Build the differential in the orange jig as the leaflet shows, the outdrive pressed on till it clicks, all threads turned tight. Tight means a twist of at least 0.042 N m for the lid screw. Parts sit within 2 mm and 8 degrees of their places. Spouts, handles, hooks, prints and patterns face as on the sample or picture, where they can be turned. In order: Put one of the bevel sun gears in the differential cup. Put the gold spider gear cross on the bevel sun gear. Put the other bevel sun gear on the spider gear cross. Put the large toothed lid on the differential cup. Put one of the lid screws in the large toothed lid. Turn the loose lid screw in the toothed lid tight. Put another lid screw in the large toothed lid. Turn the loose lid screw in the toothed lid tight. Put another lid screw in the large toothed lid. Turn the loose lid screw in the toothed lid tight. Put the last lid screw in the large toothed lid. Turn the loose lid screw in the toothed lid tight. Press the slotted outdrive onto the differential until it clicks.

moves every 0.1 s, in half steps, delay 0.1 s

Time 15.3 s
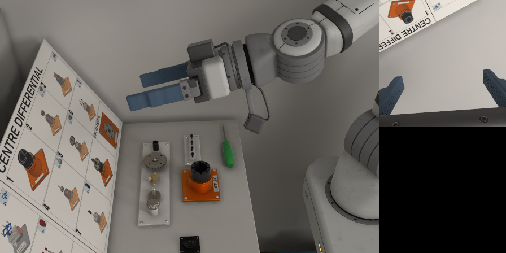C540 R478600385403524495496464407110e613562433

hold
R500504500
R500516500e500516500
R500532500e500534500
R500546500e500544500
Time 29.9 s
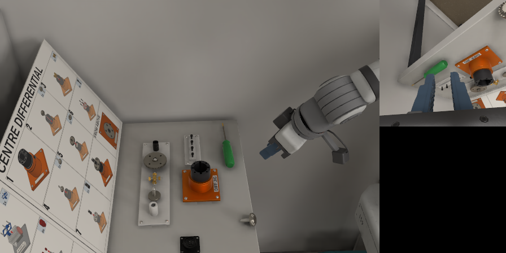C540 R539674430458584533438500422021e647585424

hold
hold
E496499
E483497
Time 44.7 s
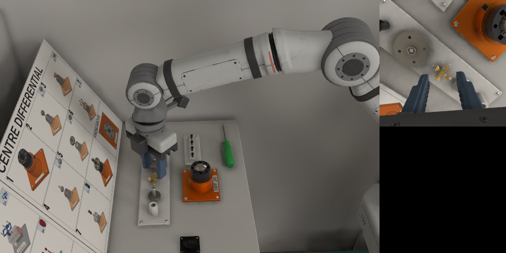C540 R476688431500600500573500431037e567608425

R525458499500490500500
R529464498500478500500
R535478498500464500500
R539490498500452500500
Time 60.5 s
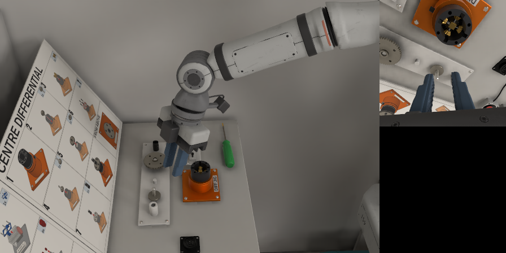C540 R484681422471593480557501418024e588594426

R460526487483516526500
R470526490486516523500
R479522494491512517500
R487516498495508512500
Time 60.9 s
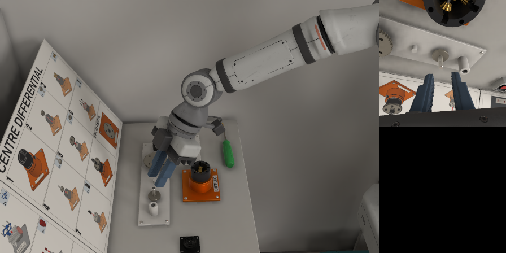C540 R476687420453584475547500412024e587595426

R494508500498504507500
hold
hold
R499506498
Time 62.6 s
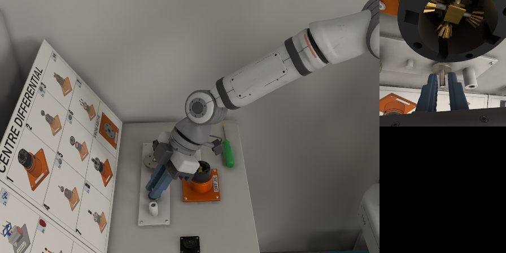C540 R475694419448582474544500410008e584597426

hold
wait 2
R500490500
R502476501
R509458503
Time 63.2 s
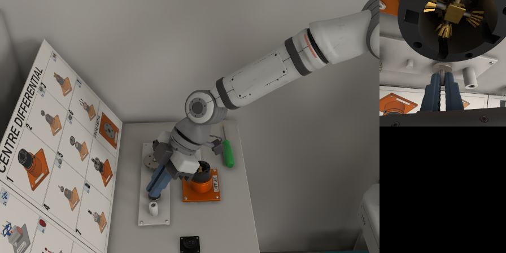C540 R475693419448582474544500410007e585596426

R518444505
R531436512
R547438517
R566456524
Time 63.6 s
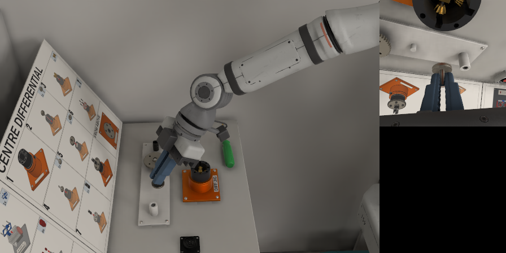C540 R479681421448581474544500410007e595592426

R580478528
R578494529
R568498523
R549500516
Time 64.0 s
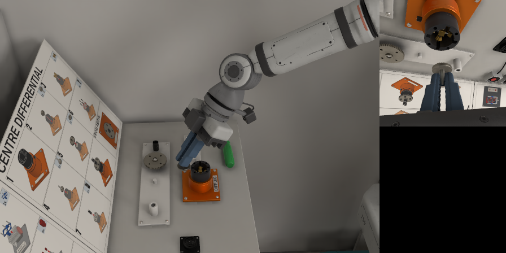C540 R495677427448581474544500410007e609587426

R531500512
R514502506
hold
hold
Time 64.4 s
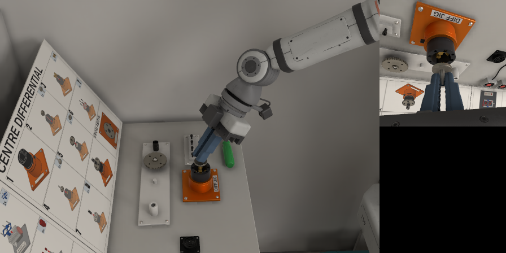C540 R501677429448581474544500410007e612586426

hold
R498506501
R498512501
R498518501
R500520500
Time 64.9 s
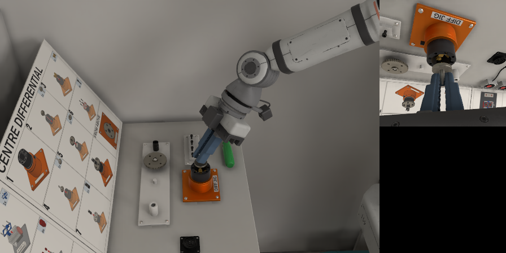C540 R500679429448582474544500410007e611587426

R500520500
R500514500
R500508500
R500502500
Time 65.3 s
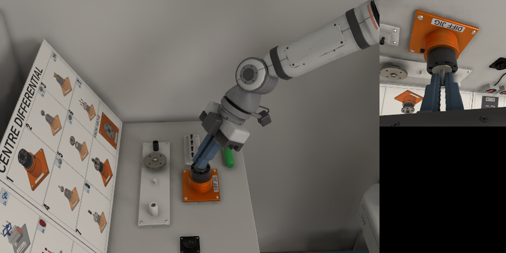C540 R500683429448582474544500410007e609587426

hold
hold
R500500500500500500511
hold
hold
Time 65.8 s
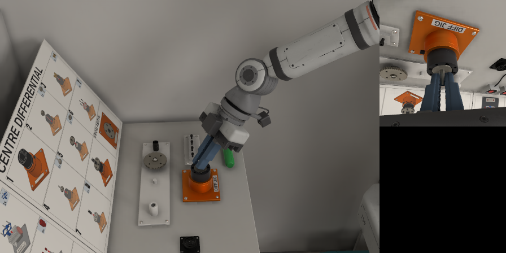C540 R500683429448582474544500410007e609587427

hold
hold
hold
R500494500
R500484500
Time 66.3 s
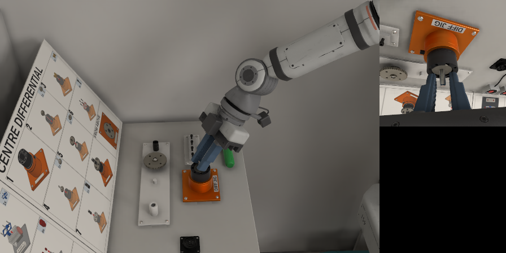C540 R500683429448582474544500410018e609587426

R500470500
R497458503
R485460511500500500540
R465474521500500500540
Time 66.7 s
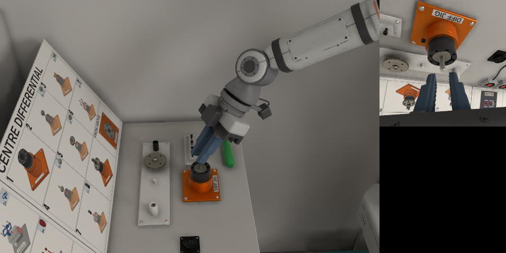C540 R499675430448581474544500410018e611587426

R443492534500500500540
R426500546500500500539
R419514550
R424536546
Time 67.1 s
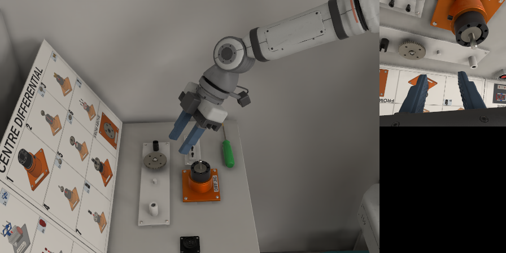C540 R485675438449582474544499410051e598591431

R438554538
R456560528
R472552517
R482536510
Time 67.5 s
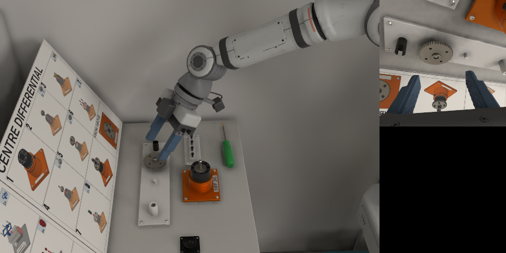C540 R475687444449582474545499410063e585597436

R491520505
hold
hold
hold
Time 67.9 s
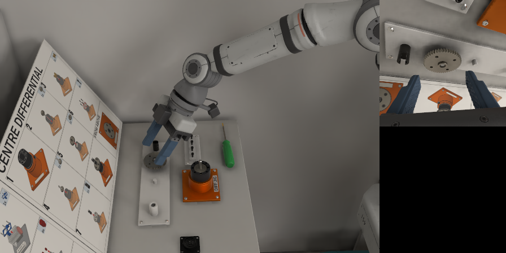C540 R473689445448582474544500410063e583598436

hold
R500506500
R500512500
R502522499
R502526499
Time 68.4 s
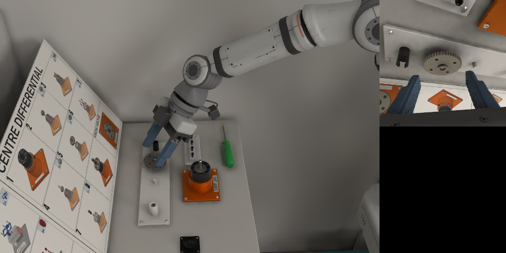C540 R474692445448582474544500410063e582599437

R500524500
R500516500
R500508500
hold
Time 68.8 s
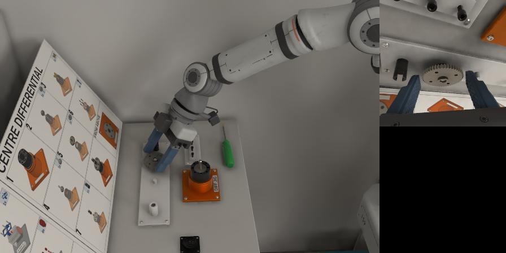C540 R474696445448582474544500410063e581600437

hold
R500498500500500500487
hold
hold
hold
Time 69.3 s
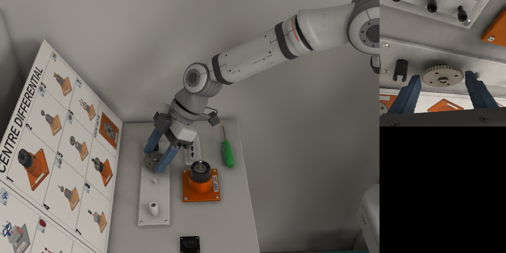C540 R473696445448582474544500410054e581600437

hold
hold
R500500500500500500494
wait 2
R502490499
R502480499
R502462499
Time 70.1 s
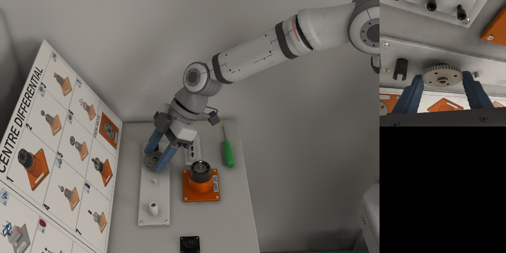C540 R474694445448582474544500410054e581599437

R503450497
R516438491
R530436482
R546446473
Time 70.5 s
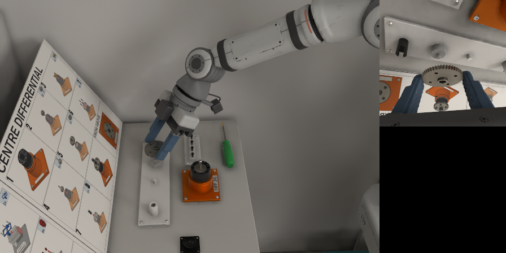C540 R477682443448582474544500410054e589595434

R556460464500498500500
R568478456
R576490454
R571498457
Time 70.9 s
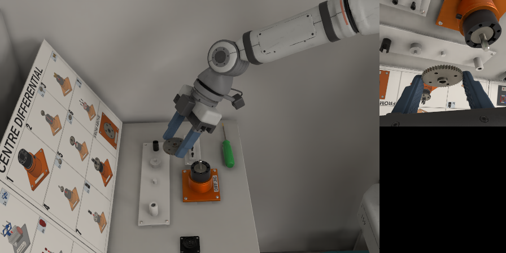C540 R490676434448581474545500411054e603589429

R558500465
R539500476
R525500486
R512500492
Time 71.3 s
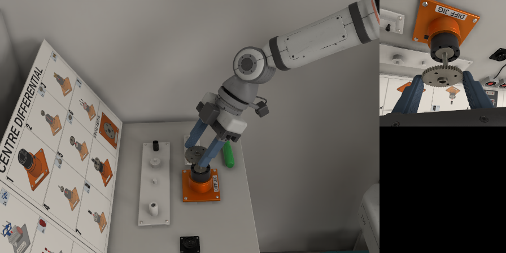C540 R500677429448582474545500411054e611586426

hold
hold
hold
R501510502
R501520502
